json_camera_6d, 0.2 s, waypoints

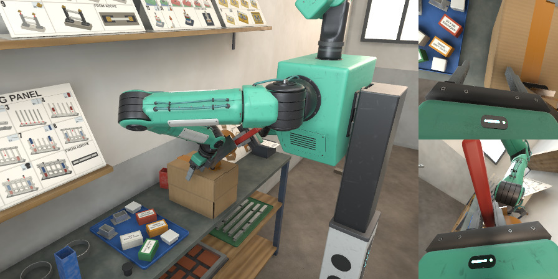R 116 8 1186, -59 30 -74, -53 -84 8, 22. L -58 140 1248, -36 72 59, 58 -32 74, 80. Base. Camera 1619, 1 -92 -39
{"right": {"position": [0.116, 0.008, 1.186], "rotation": [0.602, -0.445, -0.663, -0.533, -0.842, 0.081], "gripper": 0.022}, "left": {"position": [-0.058, 0.140, 1.248], "rotation": [-0.729, -0.613, 0.305, 0.584, -0.324, 0.744], "gripper": 0.080}, "base": [0.000, 0.000, 0.000]}

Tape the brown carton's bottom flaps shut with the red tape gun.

{"right": {"position": [0.148, 0.024, 1.167], "rotation": [0.607, -0.430, -0.668, -0.528, -0.847, 0.065], "gripper": 0.000}, "left": {"position": [-0.058, 0.145, 1.250], "rotation": [-0.727, -0.611, 0.314, 0.583, -0.307, 0.752], "gripper": 0.080}, "base": [0.000, 0.000, 0.000]}
